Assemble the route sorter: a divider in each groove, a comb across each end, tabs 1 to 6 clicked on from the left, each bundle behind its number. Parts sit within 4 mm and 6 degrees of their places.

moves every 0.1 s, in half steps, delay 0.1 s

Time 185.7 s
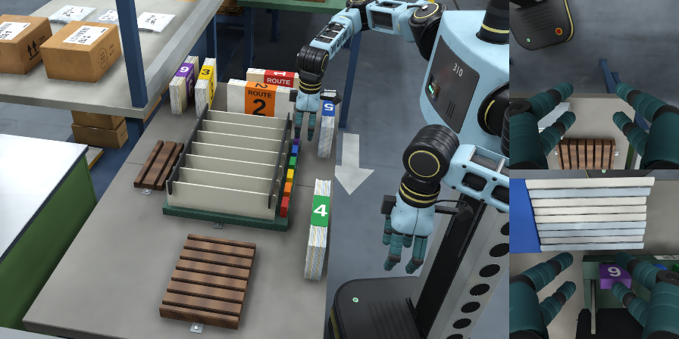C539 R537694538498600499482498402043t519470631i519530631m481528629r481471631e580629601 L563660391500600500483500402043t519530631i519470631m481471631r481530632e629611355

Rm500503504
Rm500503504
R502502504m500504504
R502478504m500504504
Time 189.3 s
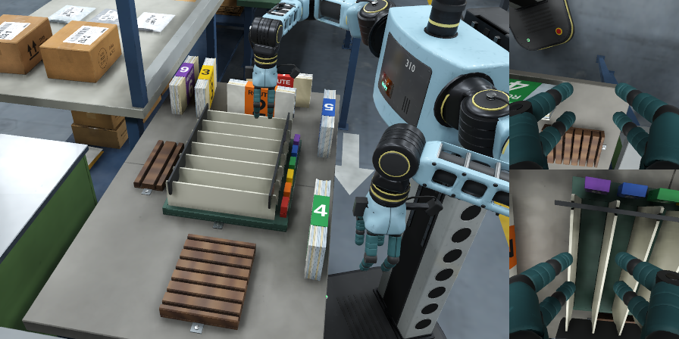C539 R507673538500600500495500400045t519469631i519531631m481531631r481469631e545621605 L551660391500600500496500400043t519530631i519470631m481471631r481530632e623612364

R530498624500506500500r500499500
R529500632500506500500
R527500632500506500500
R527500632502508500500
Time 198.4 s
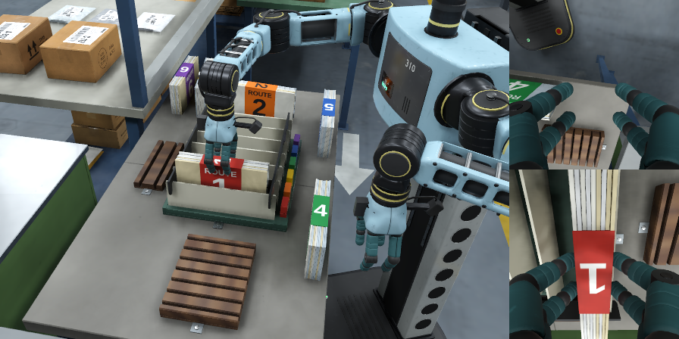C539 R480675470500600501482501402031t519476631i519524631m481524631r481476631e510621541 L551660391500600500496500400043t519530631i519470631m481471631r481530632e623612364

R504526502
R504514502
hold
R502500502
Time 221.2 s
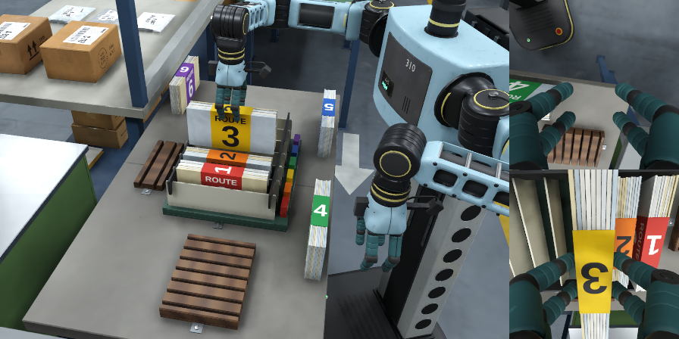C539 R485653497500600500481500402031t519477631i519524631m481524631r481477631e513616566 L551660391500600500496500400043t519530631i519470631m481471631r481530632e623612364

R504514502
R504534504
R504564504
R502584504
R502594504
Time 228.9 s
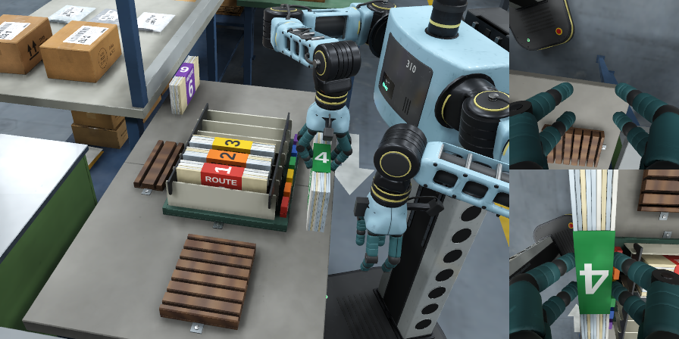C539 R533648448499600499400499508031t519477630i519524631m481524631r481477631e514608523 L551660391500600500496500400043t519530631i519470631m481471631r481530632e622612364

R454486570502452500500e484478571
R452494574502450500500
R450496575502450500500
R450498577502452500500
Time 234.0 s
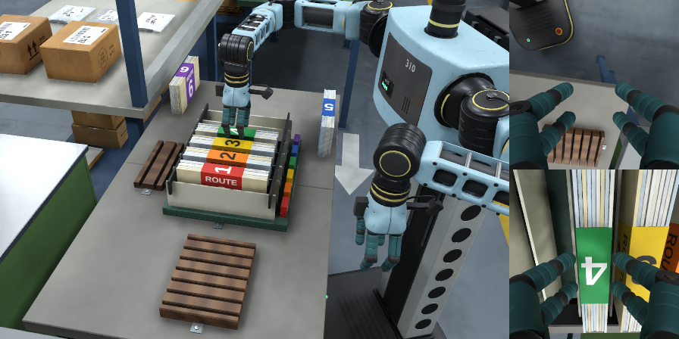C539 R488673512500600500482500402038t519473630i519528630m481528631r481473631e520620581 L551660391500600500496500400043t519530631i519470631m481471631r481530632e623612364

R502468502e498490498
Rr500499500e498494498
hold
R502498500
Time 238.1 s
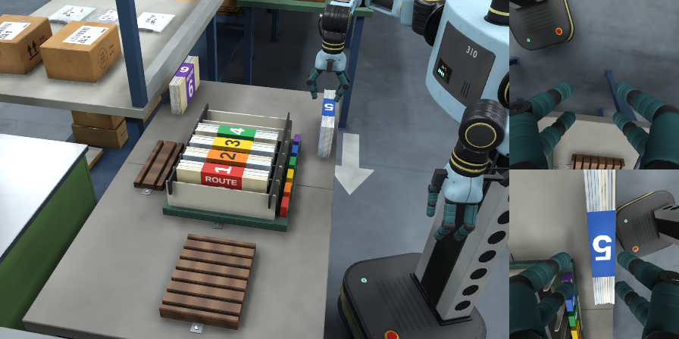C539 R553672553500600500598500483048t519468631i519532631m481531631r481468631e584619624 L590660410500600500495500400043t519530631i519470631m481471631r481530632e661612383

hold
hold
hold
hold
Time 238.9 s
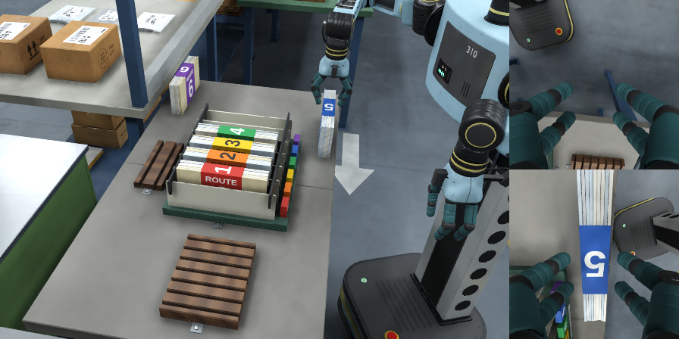C539 R555678555500600500599500484048t519468631i519532631m481531631r481468631e586620625 L590660410500600500495500400043t519530631i519470631m481471631r481530632e661612383

R502550500t500505500i500495500m500496501r500505500
R504538500
Rt500506499i500495499m500496500
Rt500506500i500494500m500495500r500505500
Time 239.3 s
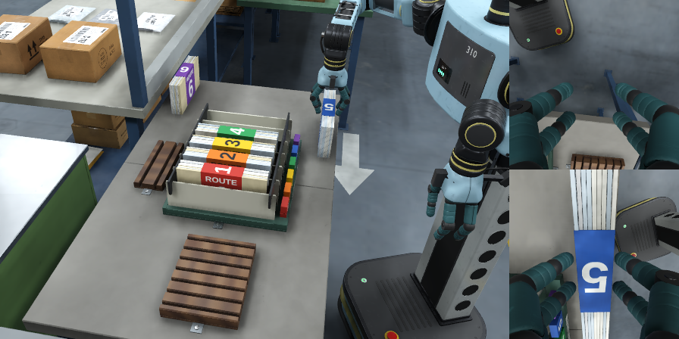C539 R555685555500600500599500484040t519472631i519528631m481528631r481472631e585621624 L589660410500600500495500400043t519530631i519470631m481471631r481530632e661612383

Rt500505500i500495500m500495500r500505500
Rt500506499i500491498m500490498r500509498
Rt500513496i500480494m500480494r500519494
Rt500514495i500478492m500478492r500521492
Rt500512496i500481494m500481494r500518494
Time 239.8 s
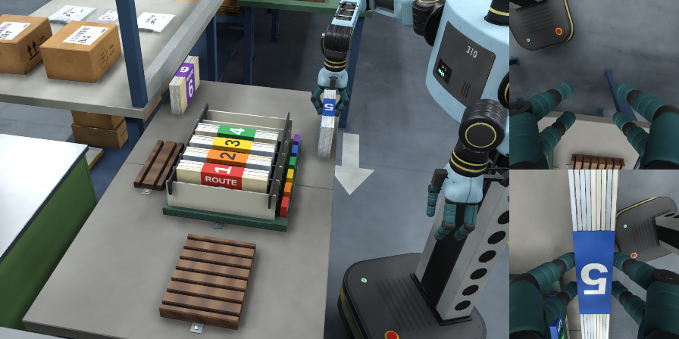C539 R556685555500600500599500484031t519477631i519524631m481524631r481477630e586621625 L590660410500600500495500400043t519530631i519470631m481471631r481530632e661612383

Rt500510497i500483495m500483495r500516495
R502496500t500509497i500484495m500485495r500514496
R502492500i500485495r500513496
R502480500t500508497i500486495m500486495
R502452500m500486496e500484502
R502420500t500510497i500485495m500485495r500514495e502476504
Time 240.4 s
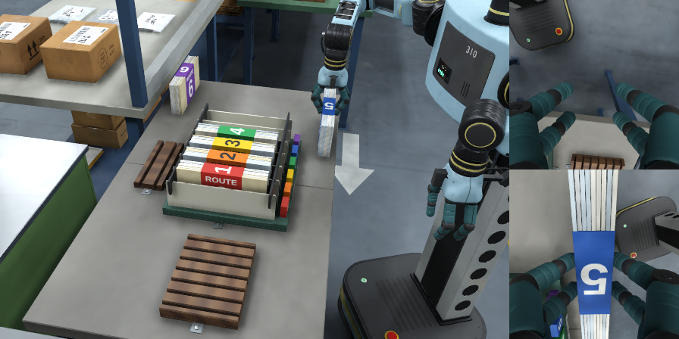C539 R556682555500600500599500484031t519477630i519524631m481524631r481477631e586620625 L589660410500600500495500400043t519530631i519470631m481471631r481530632e661612383

R500390500t500511497i500482494m500482494r500517494e498470502
R496376500t500513496i500480493m500480493r500519493
R484378493500506500500r500520493
R469390484500514500500
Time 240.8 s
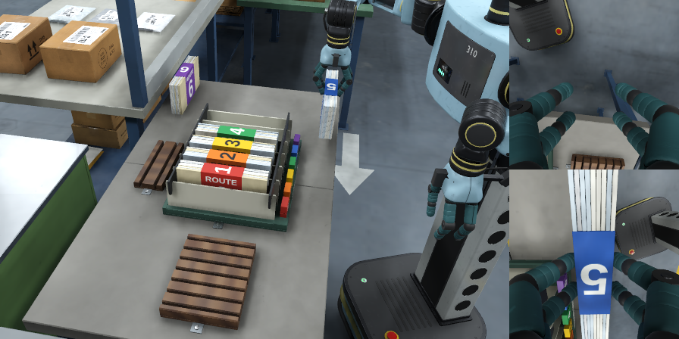C539 R555663554500600500598500483030t519477630i519523630m481524631r481477630e585616624 L590660410500600500495500400043t519530631i519470631m481471631r481530632e661612383

R445414473500536500500r500519494
R426440464500558500500
R408468457500574500500e427486440
R396486452500580500500
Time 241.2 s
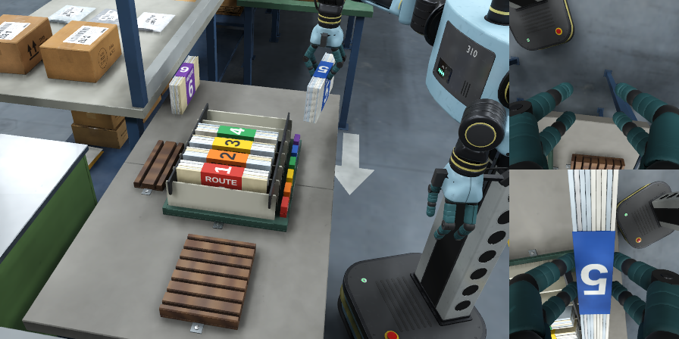C539 R543651549501600500590500456030t519477630i519523630m481524631r481477630e574613617 L589660410500600500495500400043t519530631i519470631m481471631r481530632e661612383

R388494450500580502500
R387498448500582502500
R387498448500582502500
R387498448500582502500
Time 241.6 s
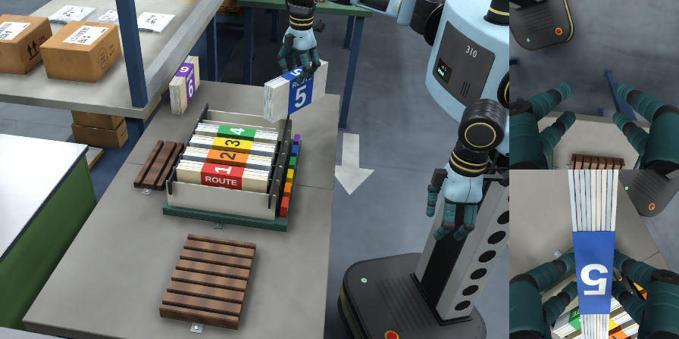C539 R523651540502600500559499419030t519477630i519523630m481524631r481477630e562612604 L589660410500600500495500400043t519530631i519470631m481471631r481530632e661612383

R387498448500580504500t500512497i500481494r500518494e451488411
R387500448500580504500
R392500452500582504500
R400502455502580504500
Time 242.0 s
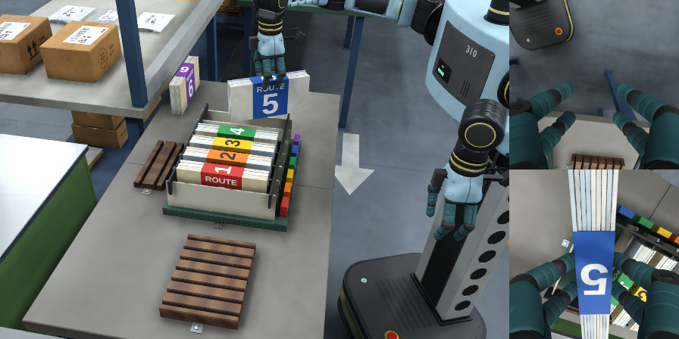C539 R504651531502600500515499401031t519477630i519524631m481524631r481477630e554610587 L589660410500600500495500400043t519530631i519470631m481471631r481530632e661611383

R416506462502566504500t500511497i500482494m500482494r500517494
R431512470502546504500t500510497
R457510482500526504500i500483494m500483494r500516495
hold
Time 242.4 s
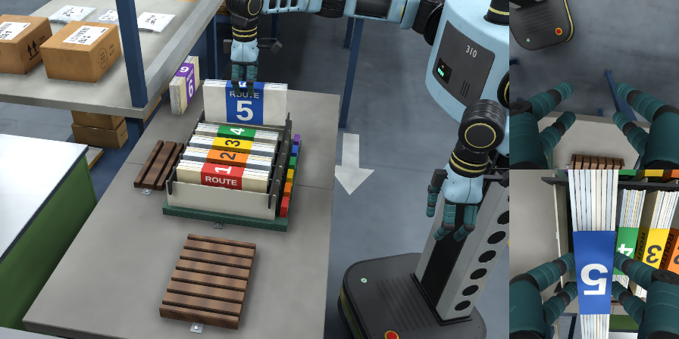C539 R491653525502600500484501401031t519477630i519524631m481524631r481477630e550610572 L589660410500600500495500400043t519530631i519470631m481471631r481530632e661611383

hold
hold
R502498504
R502498502500500502500
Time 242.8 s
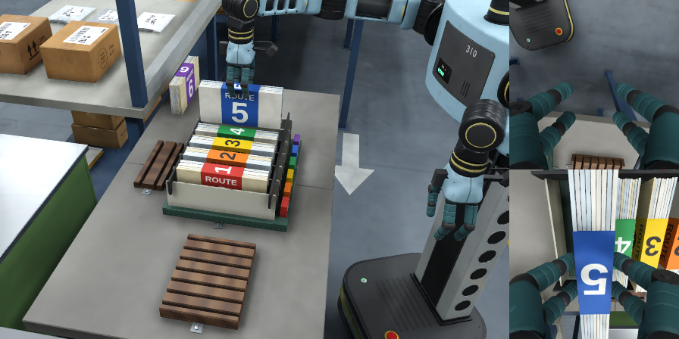C539 R490653525501600500482500402031t519477630i519524631m481524631r481477630e550610571 L590660410500600500495500400043t519530631i519470631m481471631r481530632e661611383

R502498502
hold
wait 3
R504496504
hold
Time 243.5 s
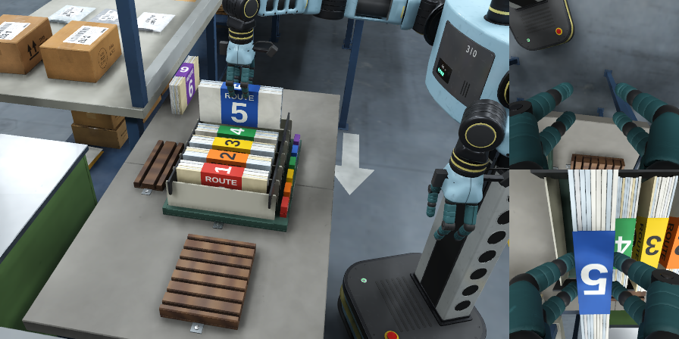C539 R490653525500600500482500402031t519477630i519524631m481524631r481477630e550610571 L590660410500600500495500400043t519530631i519470631m481471631r481530632e661611383

hold
hold
R504514502
R504536504
R504566504
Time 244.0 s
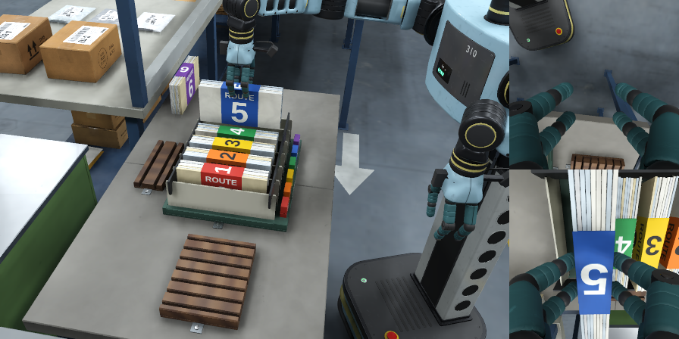C539 R490654525500600500482500402031t519477630i519524631m481524631r481477630e550611572 L590660410500600500495500400043t519530631i519470631m481471631r481530632e661611383

R504586504
R504594502e500538504
R504588502e500536500
R504570502e500528498
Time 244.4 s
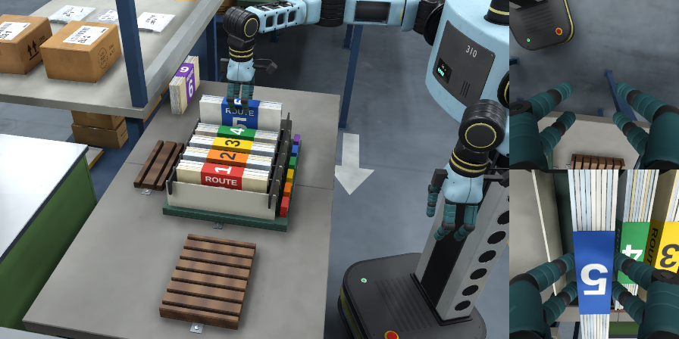C539 R490669525500600500482500402031t519477630i519524631m481524631r481477630e550618573 L589660410500600500495500400043t519530631i519470631m481471631r481530632e661612383

R504552502e500520498
R504534502
R502518502
hold
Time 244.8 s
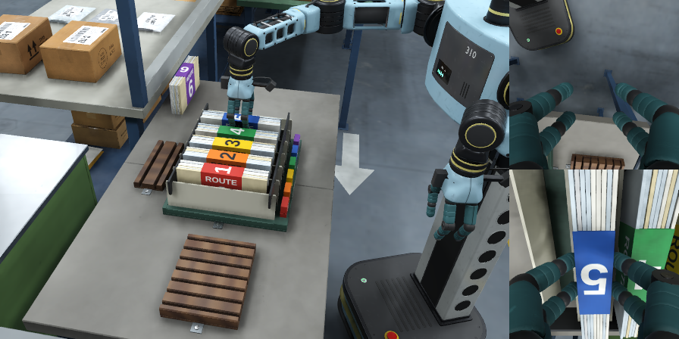C539 R490678525500600500482500402031t519477630i519524631m481524631r481477630e550621573 L590660410500600500495500400043t519530631i519470631m481471631r481530632e661612383

hold
hold
R504500502t500507498i500487496m500487496r500512496
Rt500503499i500496499m500496499r500504499
Rt500499500i500501500m500501500r500499500
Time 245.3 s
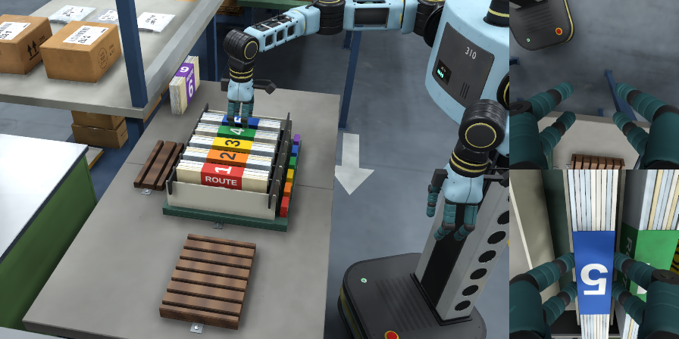C539 R490679525500600500482500402031t519476630i519524631m481524631r481476631e550621574 L590660410500600500495500400043t519530631i519470631m481471631r481530632e661612383

Rt500497500i500503500m500503500r500497500
Ri500503500m500503500
hold
hold
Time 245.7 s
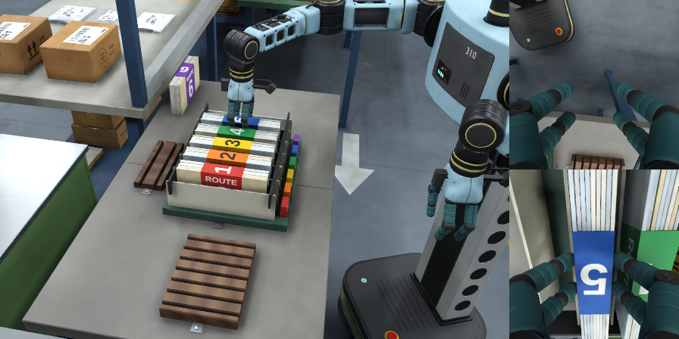C539 R490679525500600500482500402037t519473630i519526631m481526631r481474631e550621574 L590660410500600500495500400043t519530631i519470631m481471631r481530632e661612383

hold
R502496502
R502478502i500501500m500501500
R502458502
R502444502
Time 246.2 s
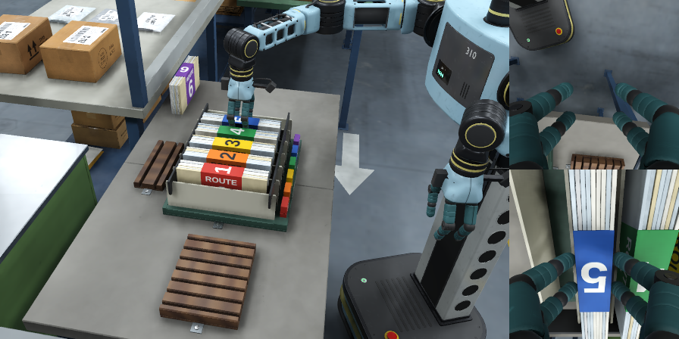C539 R490676525500600500482500402038t519473630i519527631m481527631r481473631e550620574 L589660410500600500495500400043t519530631i519470631m481471631r481530632e661612383

R504444504t500499500r500499500
R502458504500502500500m500501500
hold
hold
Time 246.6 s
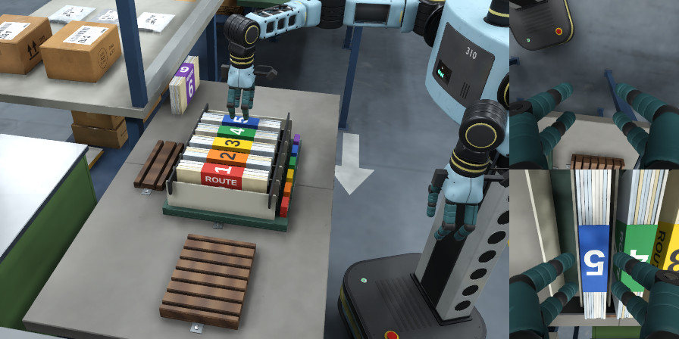C539 R490669525500600500482500402039t519472630i519528631m481528631r481473631e550617574 L590660410500600500495500400043t519530631i519470631m481471631r481530632e661612383

hold
Rt500499501
hold
B502499500
Rr500499501 B509497500
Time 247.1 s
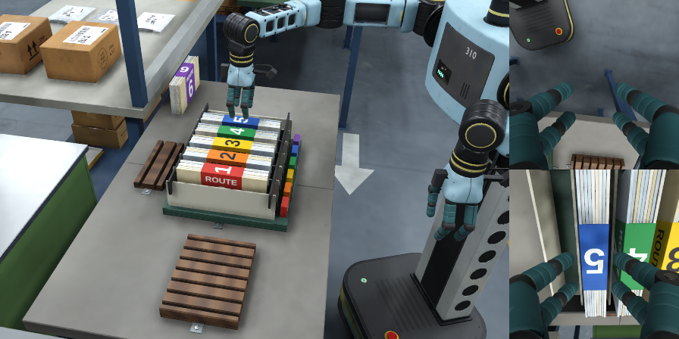C539 R490668525500600500481500402040t519471631i519528631m481528631r481473631e550617574 L589660410500600500495500400043t519530631i519470631m481471631r481530632e660612383

B519494500
B530491500
B538488499
B545486499
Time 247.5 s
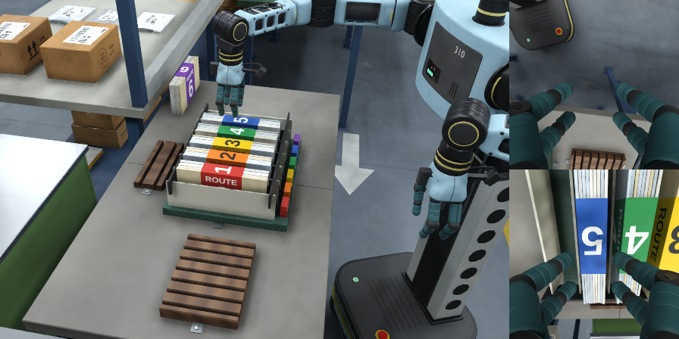C539 R478668527500600500481500402040t519471631i519528631m481528631r481472631e538617575 L577660411500600500495500400043t519530631i519470631m481471631r481530632e648613384

B549484500
B552483500
B553483499
B551484499
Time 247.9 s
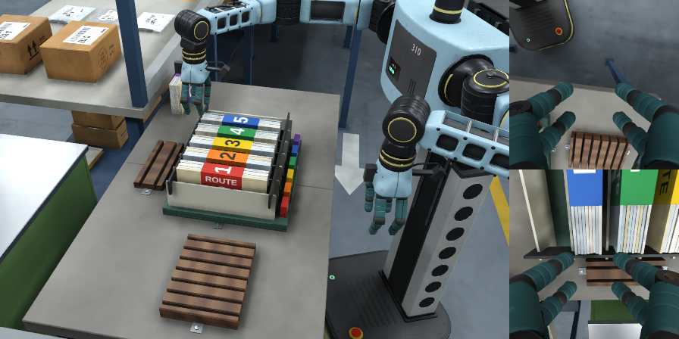C539 R454669530500600500481500402040t519471631i519528631m481528631r481471632e514617578 L553660414500600500495500400043t519530631i519470631m481471631r481530632e624612386

B548485500
B543487500
B535489500
B526492500
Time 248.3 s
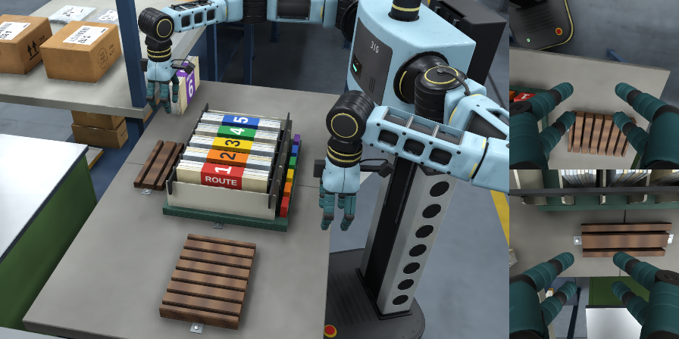C539 R434669532500600500481500402040t519471631i519528631m481528631r481471632e495617580 L533660416500600500495500400043t519530631i519470631m481471631r481530632e605612388

B517495500
hold
hold
hold
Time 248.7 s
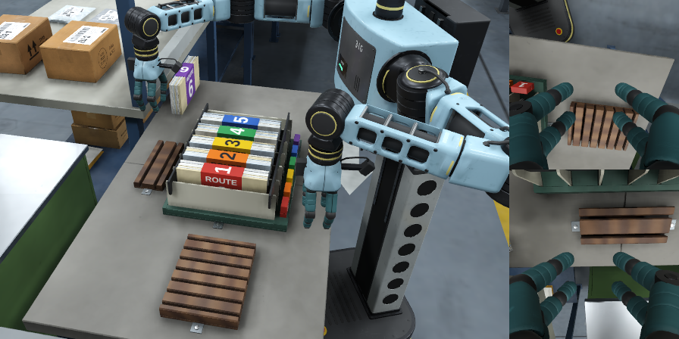C539 R430669532500600500481500402040t519471631i519528631m481528631r481471632e491617581 L529660417500600500495500400043t519530631i519470631m481471631r481530632e601612389

hold
hold
hold
hold
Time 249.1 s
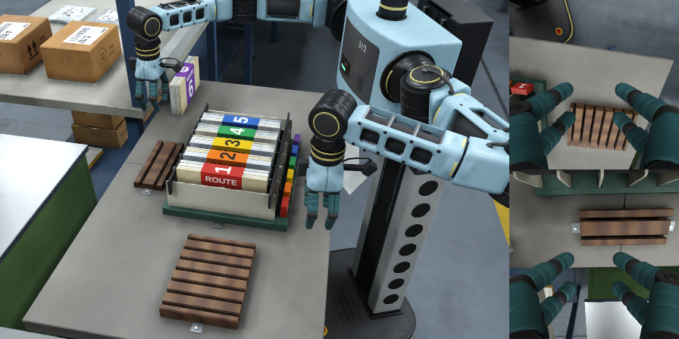C539 R430669532500600500481500402040t519471631i519528631m481528631r481471632e491617580 L529660416500600500495500400043t519530631i519470631m481471631r481530632e600612388

hold
hold
R508498538500480500500t500497500i500505501m500504501r500496500
R512500575500458500500
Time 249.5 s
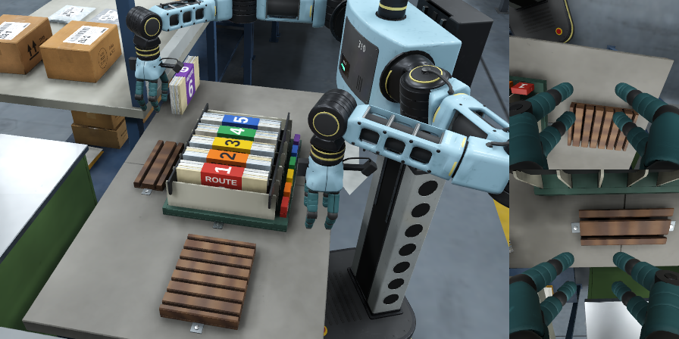C539 R431668533500600500484500401041t519471631i519528631m481528631r481471632e491617581 L530660416500600500495500400043t519530631i519470631m481471631r481530632e601612389

R516500611500438500500m500504500
R519500629500430500500i500502500m500502500
R521500635500424500500
R523500635500422498500
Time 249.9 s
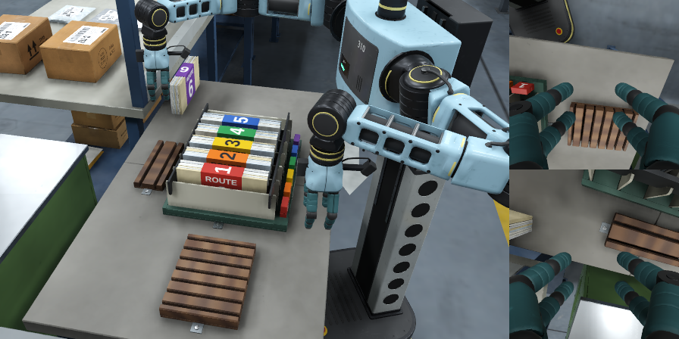C539 R433669553499600500522500403047t519469631i519532631m481532631r481468631e496618598 L529660417500600500495500400043t519530631i519470631m481471631r481530632e601612389

R523500635500422498500e546496585
R521500635502422498500e550492577
R521500637502422500500
R521500635502422500500
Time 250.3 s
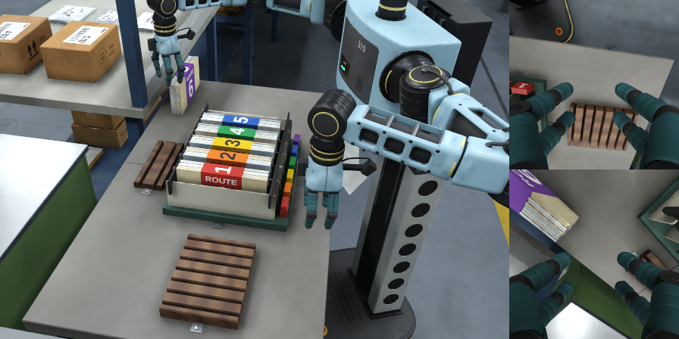C539 R437669576499600500564500423048t519469631i519532631m481532631r481468631e504617613 L529660416500600500495500400043t519530631i519470631m481471631r481530632e601612389

R521502631500420500500
R520504623500420500500
R518508609502420500500
R515512597502428500500
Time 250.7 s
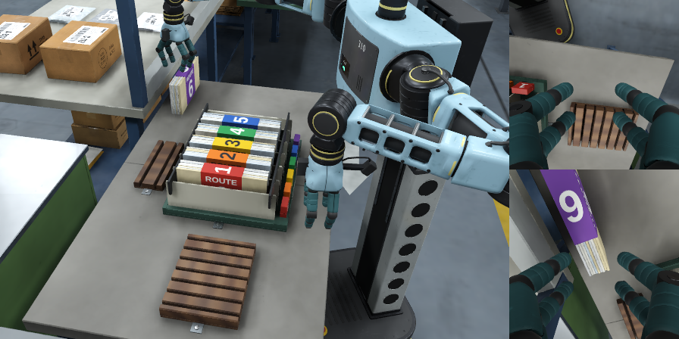C539 R440670597499600499592500460048t519469631i519532631m481532631r481468631e513618622 L529660417500600500495500400043t519530631i519470631m481471631r481530632e600612389

R514528585502450500500
R512540573502474500500
R509534549
hold
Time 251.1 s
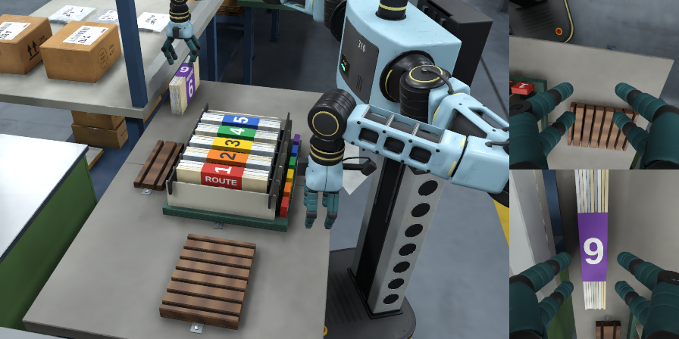C539 R441675610500600500598500481048t519469631i519532631m481532631r481468631e517619625 L529660417500600500495500400043t519530631i519470631m481471631r481530632e600612388

hold
R504498500500500500500
hold
R502498500
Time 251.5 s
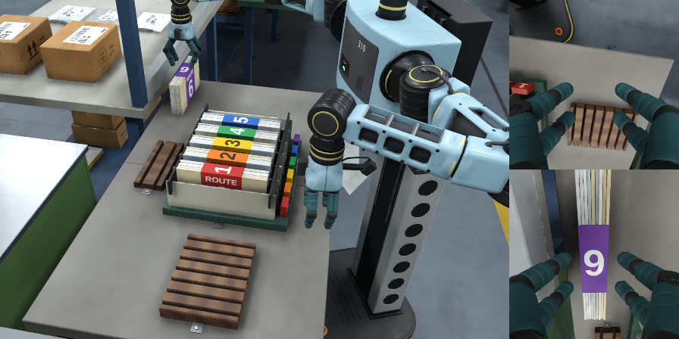C539 R442676611500600500598500482048t519469631i519532631m481532631r481468631e517619625 L529660417500600500495500400043t519530631i519470631m481471631r481530632e600612388

hold
hold
R502514500
R502530500
R502546500
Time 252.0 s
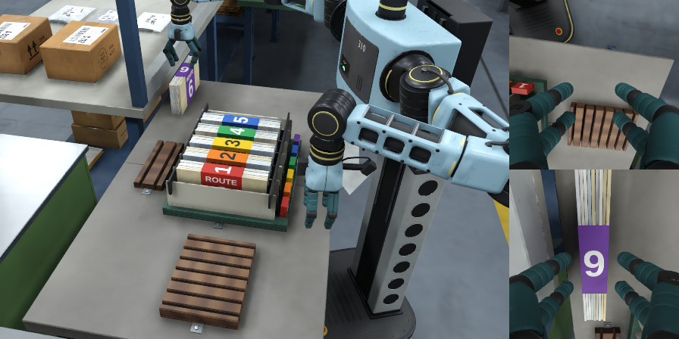C539 R442678611500600500598500482048t519469631i519532631m481532631r481468631e517620625 L529660417500600500495500400043t519530631i519470631m481471631r481530632e600612388

R502550500
R502536500
R502518500
hold
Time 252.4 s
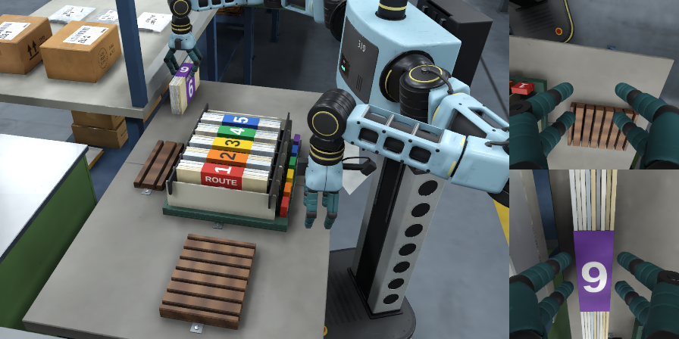C539 R441685611500600500598500482048t519469631i519532631m481532631r481468631e517621625 L529660417500600500495500400043t519530631i519470631m481471631r481530632e600612388

Rt500505500i500495500m500495500r500506500
hold
R502500500t500505500i500495500m500495500
Rt500505500i500495500m500495500r500506500
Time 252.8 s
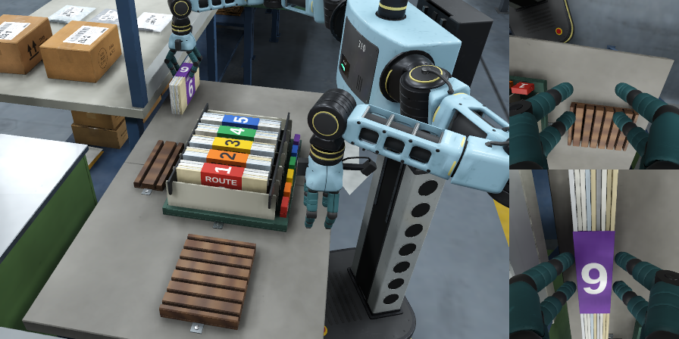C539 R441685611500600500598500482039t519473631i519528631m481528631r481473632e517622625 L529660417500600500495500400043t519530631i519470631m481471631r481530632e600612388

Rt500502500i500497500m500498500r500502500
Rt500507498i500490497m500490497r500511497
Rt500513496i500481494m500481494r500519494
Rm500481494
R502496500
R502490500t500510497m500483495r500516495
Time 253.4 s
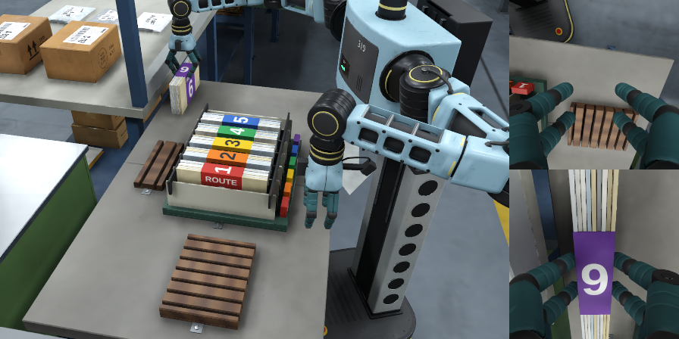C539 R441685611500600500598500482031t519477631i519524631m481524631r481477631e517622625 L529660417500600500495500400043t519530631i519470631m481471631r481530632e600613388

R502478498i500484495m500484495
R504450496r500515495
R506418492i500485496m500485496e502474504
R513390485t500509498
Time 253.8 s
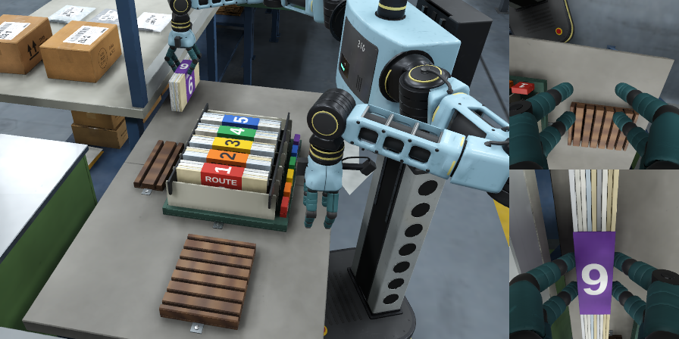C539 R442678611500600500598500482031t519477631i519524631m481524631r481477631e517620625 L529660417500600500495500400043t519530631i519470631m481471631r481530632e600612388

R519378475
R528390465500506500500
R530410460500514498500i500486496r500514496
R534432456500526498500t500508497i500487496m500486496r500513496
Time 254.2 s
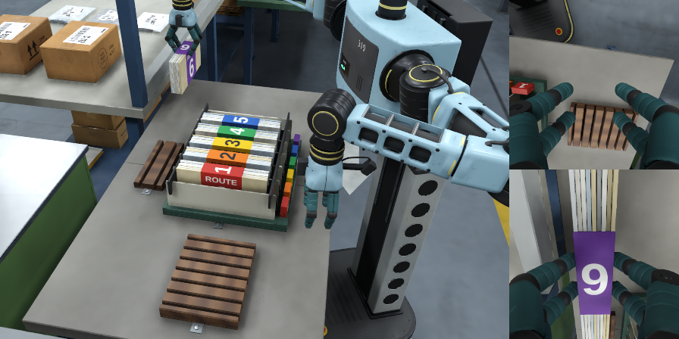C539 R445660606499600500598501479031t519477631i519524631m481524631r481477631e519615626 L529660417500600500495500400043t519530631i519470631m481471631r481530632e600612388

R534446454500536498500m500487496r500512496
R539460450500544500500t500507498i500488497m500488497
R541468444500546500500t500508498i500487496m500487496
R545476438498546500500t500510497i500485495m500484495r500515495
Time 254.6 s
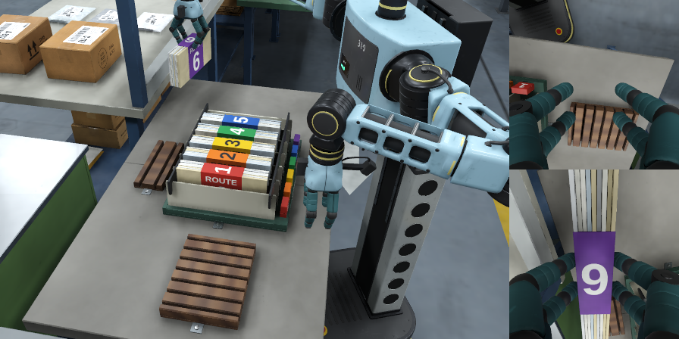C539 R451653598499600501590501457031t519477630i519524631m481524631r481477631e520614627 L529660417500600500495500400043t519530631i519470631m481471631r481530632e600612388

R550482435498546498500i500484495r500516495
R552490431498546498500
R554494427498546498500
R554498425498548498500
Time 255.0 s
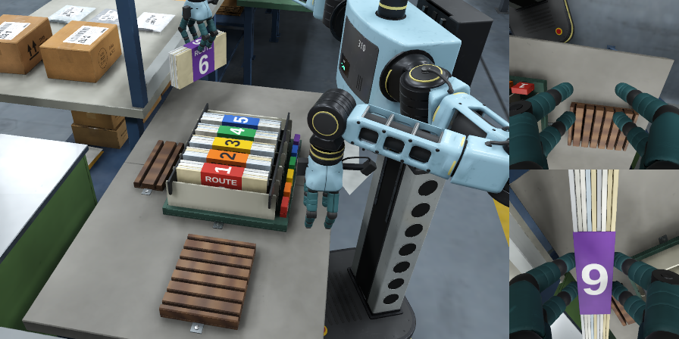C539 R459651586499600500575501434031t519477630i519524631m481524631r481477631e521614628 L529660417500600500495500400043t519530631i519470631m481471631r481530632e600612388

R556498425498548498500e494490494
R556498425498546498500e490494493
R556498425500546500500e488492491
R556498425498546500500
